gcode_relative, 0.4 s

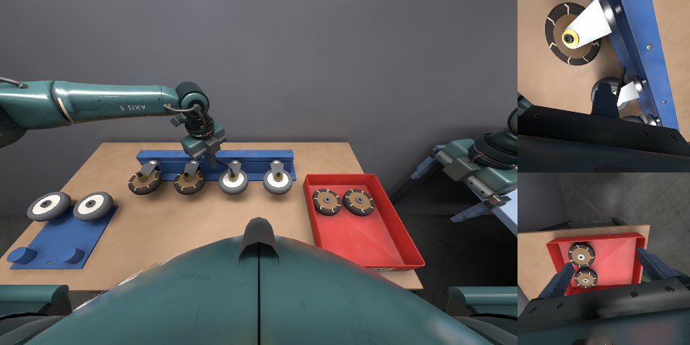R 330 -418 207, 0 0 -100, -99 -17 0, 109. L 475 146 153, 1 -1 -100, 75 -66 1, 0. Base. Head 0 50. Camera 107 1 550, 64 0 -77, 0 -100 0

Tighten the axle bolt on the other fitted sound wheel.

T2 G91 G1 X-4.6 Y-48.4 Z15.7 A-2.8 B3.0 C6.6 S22.0
